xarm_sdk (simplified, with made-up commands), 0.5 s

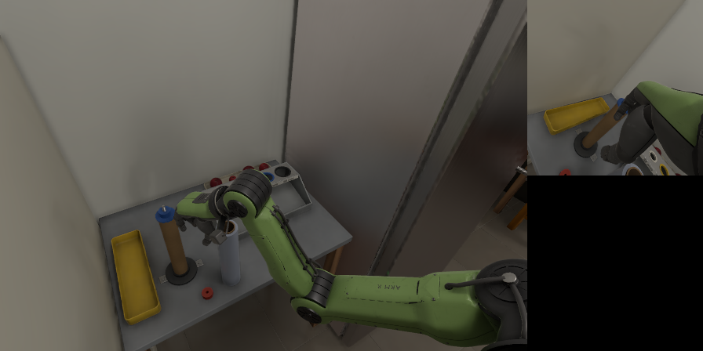R 625 -194 291, 16 -2 -99, 98 -12 16, 31, tips 15 15 124, 15 78 126, 7 44 74, -10 40 66. Base. Camera 332 137 813, 28 -71 -64, -92 -38 2
arm.set_servo_cartesian([624.8, -194.0, 290.8, 170.7, -0.1, 83.3])
arm.set_gripper_position(272)
arm.move_thumb(14.6, 15.2, 124.2)
arm.move_index(15.0, 78.1, 125.7)
arm.move_middle(6.6, 43.7, 73.7)
arm.move_ring(-9.9, 39.9, 65.7)
base.move(0.0, 0.0, 0.0)

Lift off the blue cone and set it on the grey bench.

arm.set_servo_cartesian([663.0, -216.3, 358.7, 172.8, -13.3, 66.2])
arm.set_gripper_position(271)
arm.move_thumb(14.7, 14.9, 124.2)
arm.move_index(15.0, 78.3, 125.7)
arm.move_middle(6.6, 43.7, 73.8)
arm.move_ring(-9.9, 39.8, 65.7)
base.move(0.1, 0.0, 0.0)
